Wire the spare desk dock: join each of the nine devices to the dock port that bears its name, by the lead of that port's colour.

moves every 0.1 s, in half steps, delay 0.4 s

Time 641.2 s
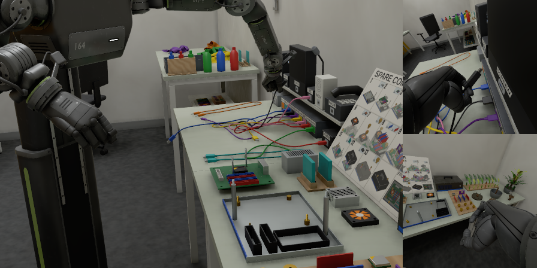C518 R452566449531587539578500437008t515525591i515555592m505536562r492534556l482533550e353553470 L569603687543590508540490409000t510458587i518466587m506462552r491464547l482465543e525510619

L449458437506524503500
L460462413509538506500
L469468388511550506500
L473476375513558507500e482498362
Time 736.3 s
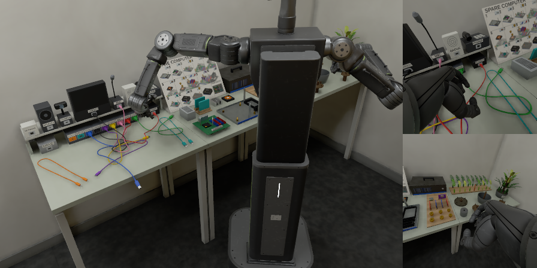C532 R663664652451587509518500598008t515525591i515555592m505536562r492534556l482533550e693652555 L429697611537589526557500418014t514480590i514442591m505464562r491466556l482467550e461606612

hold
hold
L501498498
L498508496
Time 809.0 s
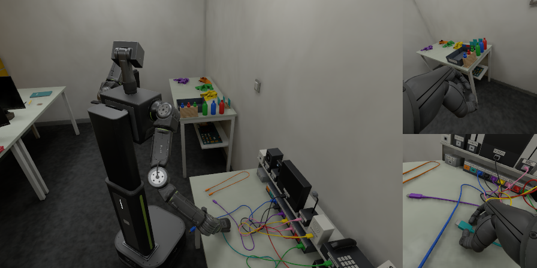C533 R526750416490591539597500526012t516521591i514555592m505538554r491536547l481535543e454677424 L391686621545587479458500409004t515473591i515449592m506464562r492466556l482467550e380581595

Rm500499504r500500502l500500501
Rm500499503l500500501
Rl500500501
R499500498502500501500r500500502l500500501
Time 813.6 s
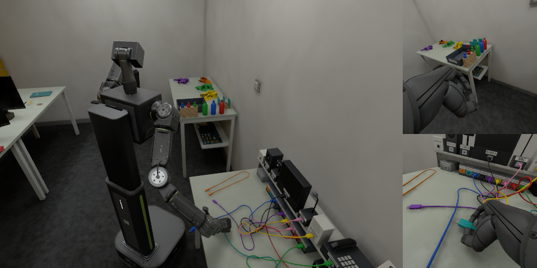C533 R527743416489585551598501520004t516527591i516551592m505536555r492533550l482533545e454675423 L391686621545587479458500409004t515473591i515449592m506464562r492466556l482467550e380581595

R505438497515502500500t504520487i503480485r500501499e494476484
R503464497508502500500t504523485i504478483m500501499l500501499
Rt502519488i504481486r500501499
Rt501515491i503485490m500501499r500501499
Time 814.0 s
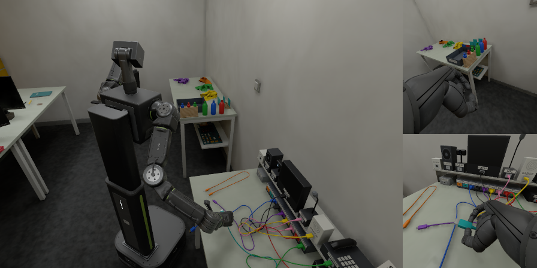C533 R528726415490579560599500516004t514527590i516551592m505537553r492534548l482534543e451669419 L391686621545587479458500409004t515473591i515449592m506464562r492466556l482467550e380581595

Rt500512494i502488493
Rr499501499
hold
hold
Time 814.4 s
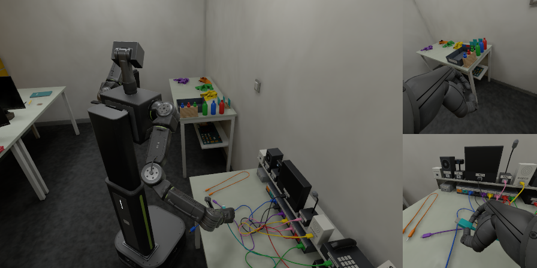C533 R529722415490577563599500515005t516527591i516551592m505538552r492535547l482535542e450667417 L391686621545587479458500409004t515473591i515449592m506464562r492466556l482467550e380581595

hold
hold
hold
hold
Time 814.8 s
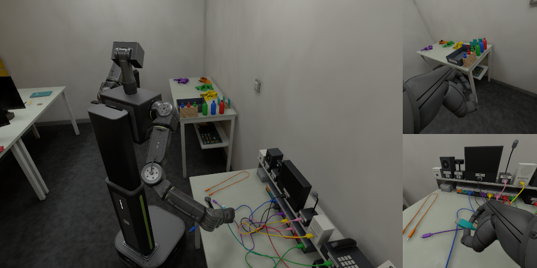C533 R529722415490577563599500515005t515527591i515551592m505538552r491536546l482535542e450667417 L391686621545587479458500409004t515473591i515449592m506464562r492466556l482467550e380581595

hold
R502484494506502502500
R507464487512506501500
R514436477522512502500
R519414468531516502500
R523394458539520502500
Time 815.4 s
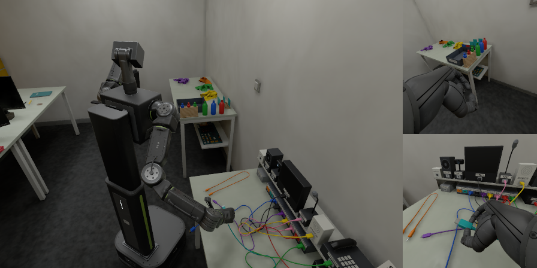C533 R529722415490577563599500515005t515527591i515551592m505538552r491536546l482535542e450667417 L391686621545587479458500409004t515473591i515449592m506464562r492466556l482467550e380581595

R527382453543522503500t502515492i503486491m500500501
R527376451545524501500t502518490i504483489
R529374452546526499500t502520488i504481487e520460480
R528374449547528496500t502522486i505479484e515460481
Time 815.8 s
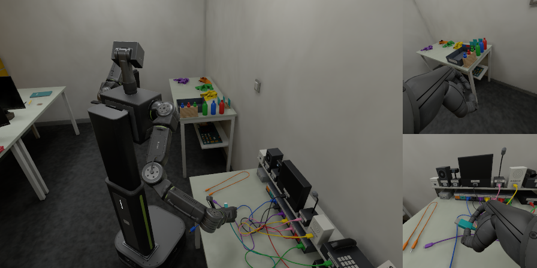C533 R532709411494567574600500508005t515527591i515551592m505538552r491536546l482535542e453663415 L391686621545587479458500409004t515473591i515449592m506464562r492466556l482467550e380581595

R528376447545530493500t503524484i506478482e512468485
R527378443543532493500t503525482i506477480e514494495
R526380439542536490500i506477481e515508500
R527382437540538488500e513514505
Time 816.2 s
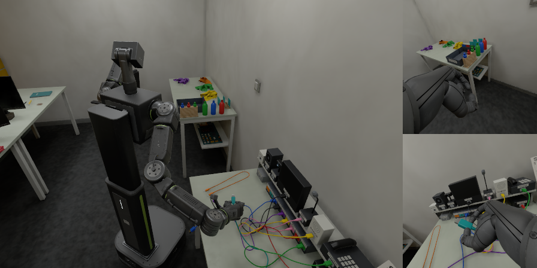C533 R537687402506544589600500493005t515527591i515551592m505538552r491536546l482535542e457657411 L391686621545587479458500409004t515473591i515449592m506464562r492466556l482467550e380581595

R527382437538538487500e514510504
R527382437537538485500e517510505
R526382439536538482500e521514507
R522388446532536481500e519514507
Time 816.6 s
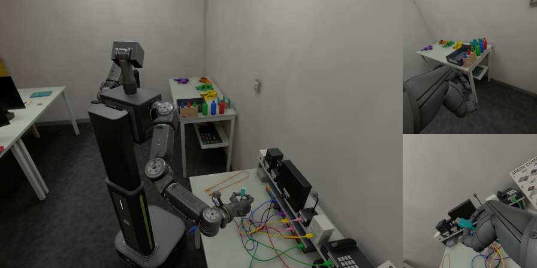C533 R543664392527519594596500473005t516527591i515551592m505538553r491536546l482535542e459656411 L391686621545587479458500409004t515473591i515449592m506464562r492466556l482467550e380581595

R520396456527534482500e517514506
R515402465522530485500e509508504
R513404472518528486500
R510404478516528488500
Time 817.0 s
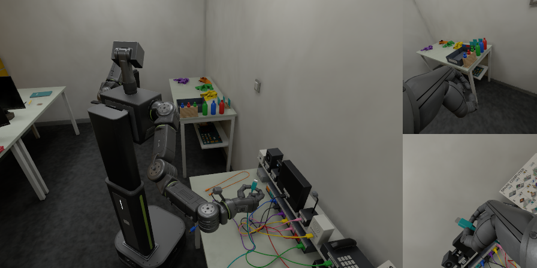C533 R549642380548496588588500452005t516527591i515551592m505538553r491536546l482535542e463657411 L391686621545587479458500409004t515473591i515449592m506464562r492466556l482467550e380581595

R507406479516526488500
R507406481514526487500
R508410484512524487500
R507424487509520488500
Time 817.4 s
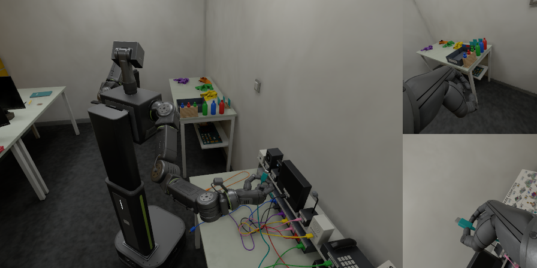C533 R553622373563479575576500435005t516527591i515551592m505538553r491536546l482535542e464657411 L391686621545587479458500409004t515473591i515449592m506464562r492466556l482467550e380581595

R504444491508516492500e511494499
R502468494e510500501
R501486498503504497500t501523483i505478482e506502502
R500496500t500519487i504481486m500500499e502502501
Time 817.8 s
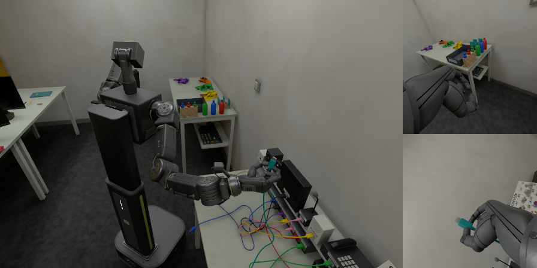C533 R555607370571470564567500426005t516527591i515551592m505538553r491536546l482535542e463654410 L391686621545587479458500409004t515473591i515449592m506464562r492466556l482467550e380581595

Rt499515491i503485490r500501499l500501499
Rt499512493i502488492
Rl500500501
Rr500500501
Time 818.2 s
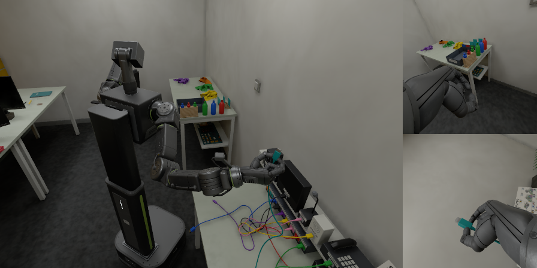C533 R555602369573466559563500422005t516527591i515551592m505538552r491536546l482535542e464653410 L391686621545587479458500409004t515473591i515449592m506464562r492466556l482467550e380581595

hold
R498498501
hold
hold
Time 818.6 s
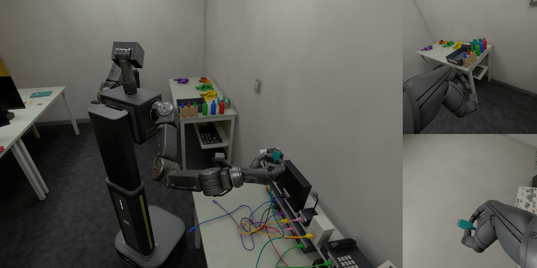C533 R555602369573465559563500422005t514527590i515551592m505538552r491537546l481536542e465654410 L391686621545587479458500409004t515473591i515449592m506464562r492466556l482467550e380581595

Rt502512495m500500501
hold
hold
hold
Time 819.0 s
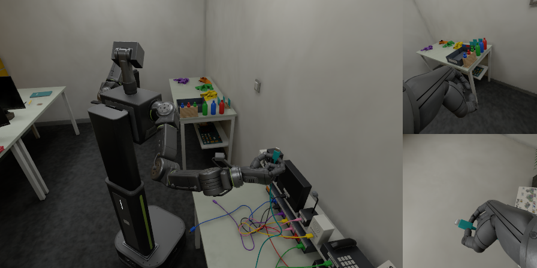C533 R555602369573465559563500422005t514527590i515551592m505538552r491537547l481536543e465654410 L391686621545587479458500409004t515473591i515449592m506464562r492466556l482467550e380581595

hold
hold
hold
hold
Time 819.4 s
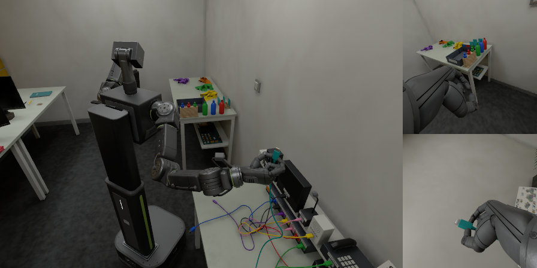C533 R555602369573465559563500422006t514526590i515551591m505538552r491537547l481536543e464654410 L391686621545587479458500409004t515473591i515449592m506464562r492466556l482467550e380581595

hold
R503488497500506500500
R508476492500510500500
R513464489501514498500
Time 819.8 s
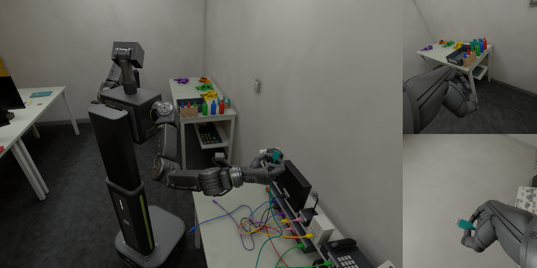C533 R555602369573465559563500422006t514526590i515551591m505538553r491537547l481536543e465654410 L391686621545587479458500409004t515473591i515449592m506464562r492466556l482467550e380581595

R514458487501516498500e510476492
R516456486501518498500e514476493
R516456486501518498500e517480496
R516456486502518499500e527486499
